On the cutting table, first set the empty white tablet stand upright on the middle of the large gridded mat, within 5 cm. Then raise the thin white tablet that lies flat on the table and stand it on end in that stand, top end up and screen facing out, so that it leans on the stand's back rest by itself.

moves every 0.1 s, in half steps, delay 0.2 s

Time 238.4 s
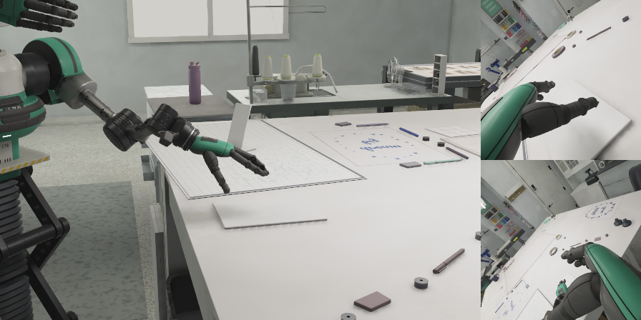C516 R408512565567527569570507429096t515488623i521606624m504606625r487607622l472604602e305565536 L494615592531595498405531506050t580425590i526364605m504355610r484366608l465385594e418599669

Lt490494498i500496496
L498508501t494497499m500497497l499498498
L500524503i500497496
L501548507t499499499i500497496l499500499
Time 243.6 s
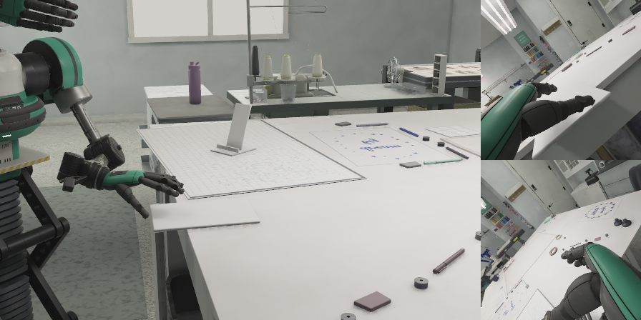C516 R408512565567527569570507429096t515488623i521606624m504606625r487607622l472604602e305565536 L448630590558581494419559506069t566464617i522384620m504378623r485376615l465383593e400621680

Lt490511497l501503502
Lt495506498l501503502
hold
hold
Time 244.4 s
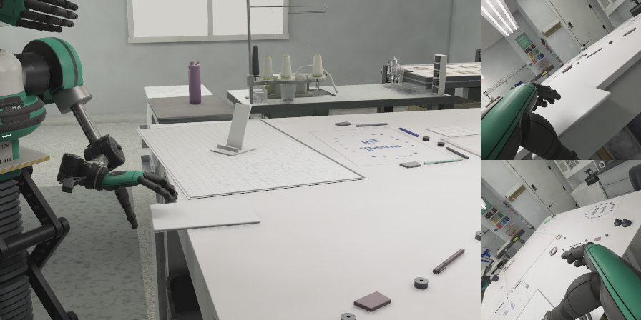C516 R408512565567527569570507429096t515488623i521606624m504606625r487607622l472604602e305565536 L448630591561579493421561507096t515510624i521399625m505396625r487395622l472401605e400621680

L478506502498500466500t500489500i500511500m499512500r500512500l500512502
L478506502498502463500t500489500i500512500m500512500r500512500l500511500
L476506502497502461500t500490500i500512500m500512500r500512500l500511500
L477506503497502461500t500490500i500511500m500512500r500512500l500504500
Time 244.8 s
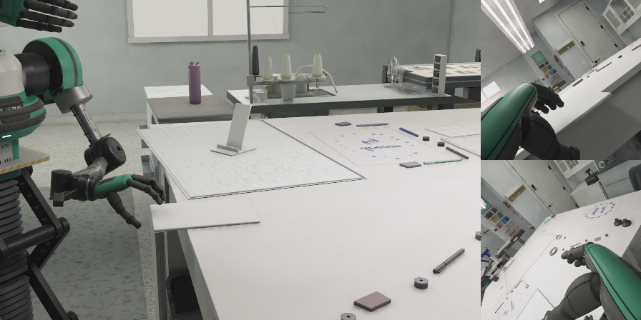C516 R408512565567527569570507429096t515488623i521606624m504606625r487607622l472604602e305565536 L444630591578562492438579505064t515494625i521418626m504413625r487413622l472418609e400622682

L477506503498500463500t500490500i500505500m500512500r500511500l500505500
L478506502497500464500t500490500i500503500m500505500r500505500
L478506502495502463500t500501500i500501500r500504500
L481506502497502461500t500497499i500504499m500502499
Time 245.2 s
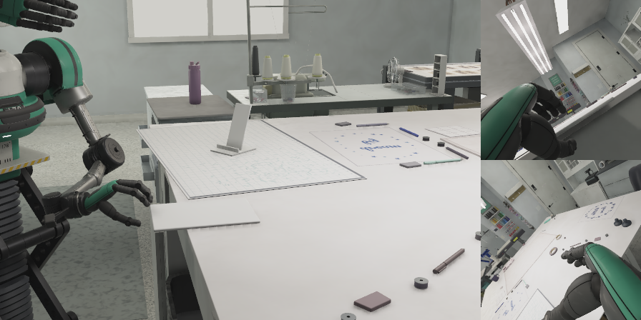C516 R408512565567527569570507429096t515488623i521606624m504606625r487607622l472604602e305565536 L440630592592539490461592504040t515482625i521428626m504427625r487426622l472426609e399622681

L493508501498502463500t500498500i500501500m500503500
L509512498498502466500t500494499i500502500m500501500
L529512497497500471500t500489498i500504499m500502499
L543512496498500476500t500498500i500500499m500501500
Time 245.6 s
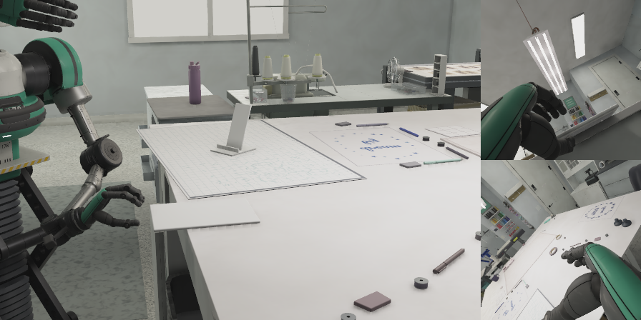C516 R408512565567527569570507429096t515488623i521606624m504606625r487607622l472604602e305565536 L438631592598516488484599502036t515480624i521430625m504428625r487428622l472426609e398622679

L547510495500500484500i500498500
L543506496499500493500t500504501i500496501m500500501
L539504497499500498500
L537502498
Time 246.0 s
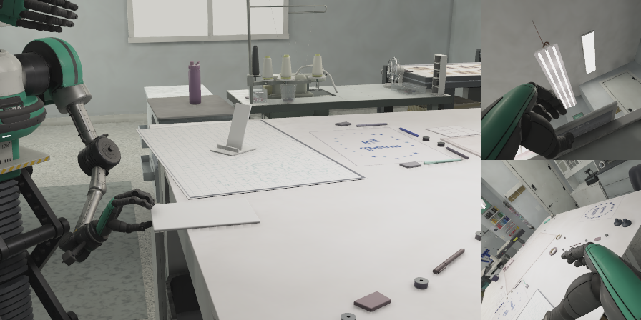C516 R408512565567527569570507429096t515488623i521606624m504606625r487607622l472604602e305565536 L447633591599501488499600500032t515477624i521429625m504429625r487428622l472426609e398620673

L533500496
L527500498
L514498499
L506500501
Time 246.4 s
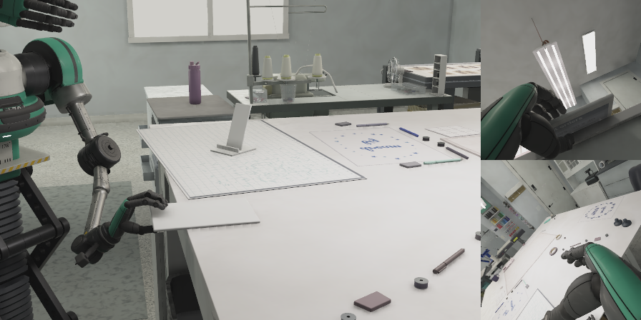C516 R408512565567527569570507429096t515488623i521606624m504606625r487607622l472604602e305565536 L453633590599500488500600500033t515477624i521429625m504429626r487428622l472426609e398618671

hold
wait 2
Lt500495500i500505500m500506500r500505500l500505500
hold
Li500505500m500506500r500505500l500505500
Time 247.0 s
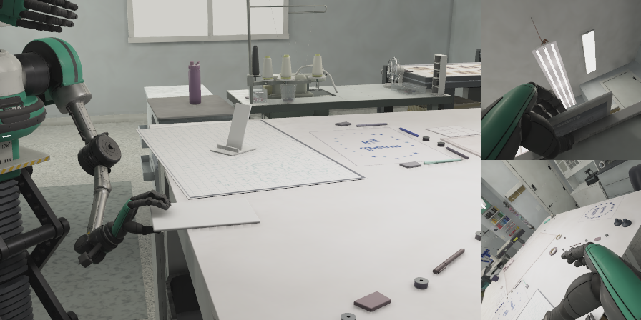C516 R408512565567527569570507429096t515488623i521606624m504606625r487607622l472604602e305565536 L455633590599501488499600500032t515477624i521429625m504430626r487429622l472427609e399618670

Lt500496500i500505500m500506500r500505500l500505500
Lt500496500i500505500m500506500r500505500l500505500
Li500505500m500506500r500505500l501506500
Lt500496500i500505500m500506500r500505500l501506500
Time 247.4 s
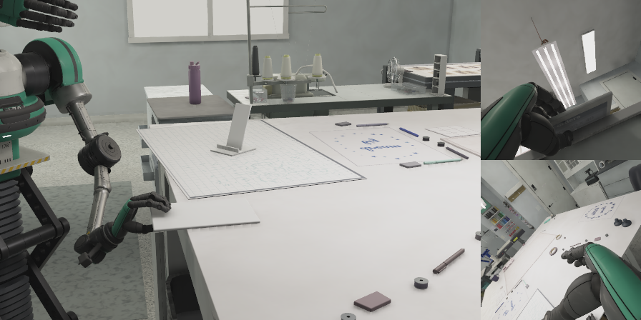C516 R408512565567527569570507429096t515488623i521606624m504606625r487607622l472604602e305565536 L455633590599501488499600500018t515471624i521436625m504438626r487436622l472434609e399618670

Lt500496500i500505500m500506500r500505500l500505500
Lt499496500i500506500m500506500r500505500l500505500
Lt499496500i500506500m500501499r500505500l500505500
Lt500496500i500506500r500505500l500506500
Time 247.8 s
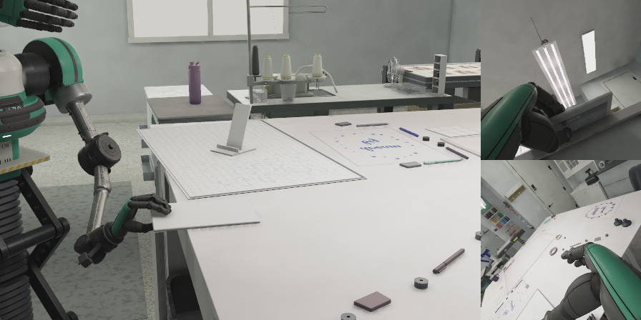C516 R408512565567527569570507429096t515488623i521606624m504606625r487607622l472604602e305565536 L455633590599500488500600500008t515466624i521442626m504444627r487442622l472441609e399618670

Lt500495500i500501500r500505500
Lt500498500i500502499m500501499r500501500l500503500
Lt502483494i499511496m500506498r501504498
Lt504468484i498520491m501510496r501507497l501503499
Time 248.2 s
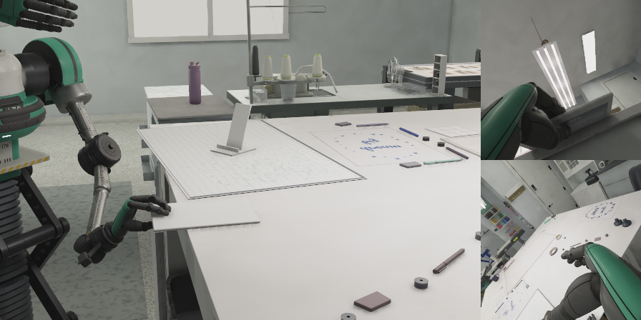C516 R408512565567527569570507429096t515488623i521606624m504606625r487607622l472604602e305565536 L454632590599500488500600500005t515464625i521445626m504444625r487445623l472446610e399618670

Lt506458474i498526486m501513493r501508496l502504499
Lm501512494
Lt506458474i494525487m501512494r501507497
Lm501512494
Lt506459475i497526487l501504498
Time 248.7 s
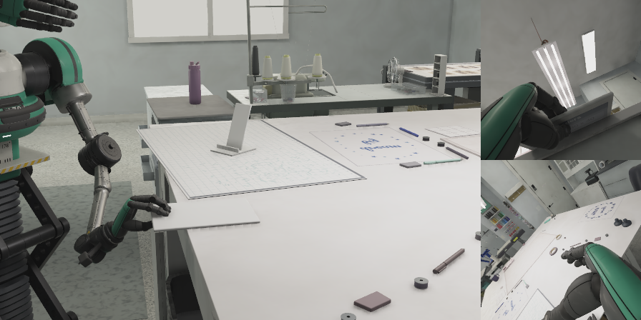C516 R408512565567527569570507429096t515488623i521606624m504606625r487607622l472604602e305565536 L455632590599500488500600500001t515462624i522447626m504446625r487446622l472447610e399618671

hold
L500498500
L503486500497500505500
L506468501496500514500
L508442501491500523500e533494535
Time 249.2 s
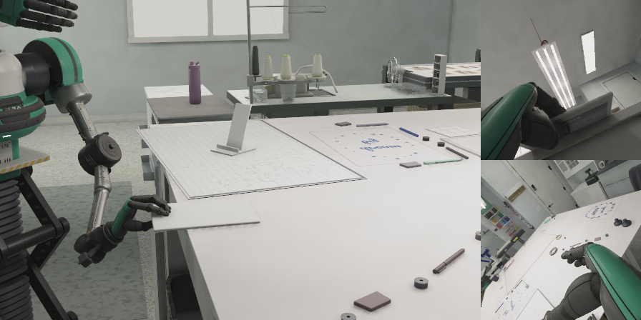C516 R408512565567527569570507429096t515488623i521606624m504606625r487607622l472604602e305565536 L455632590599500488500600501001t515462624i522447626m505446625r487446622l472447609e399618671

L511424504490498529500l502502499e536490538
L515416506490498532500e532488533
L519418505490500532500
L522426505489500527500
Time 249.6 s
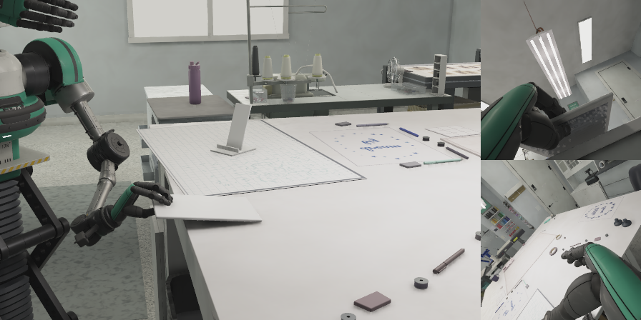C516 R408512565567526569570507429096t515488623i521606624m504606625r487607622l472604602e305565536 L456623590598515488485599497001t515463624i522447626m505447625r487447622l472448609e405617677

L525434505490498526500
L529436507490498526500
L536434509490498529500
L537438511492498528500
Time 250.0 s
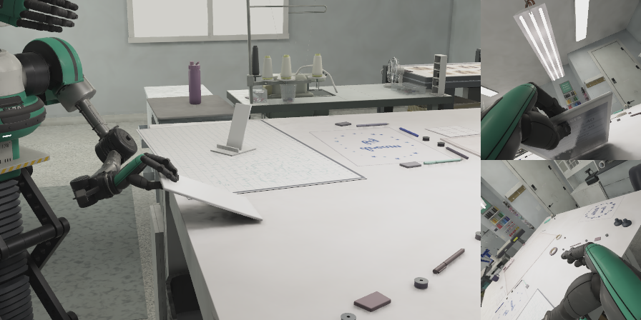C516 R408512565567527569570507429096t515488623i521606624m504606625r487607622l472604602e305565536 L461608591592537486462592491000t515462624i522447626m505447625r487447622l473447609e410615681

L539444510493498526500e519480492
L544446510493498526500
L550444511490498529500
L550448511492498528500
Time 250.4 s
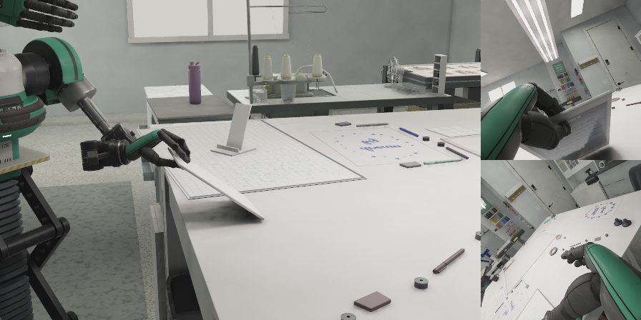C516 R408512565567527569570507429096t515488623i521606624m504606625r487607622l472604602e305565536 L469597592583554485444582486000t516462624i522447626m505447625r487447621l473447609e413611680

L549454512493498526500i497527486l500501500
L554458513493496526500
L561458515491496530500e530456483
L561464515492498528500e536448491
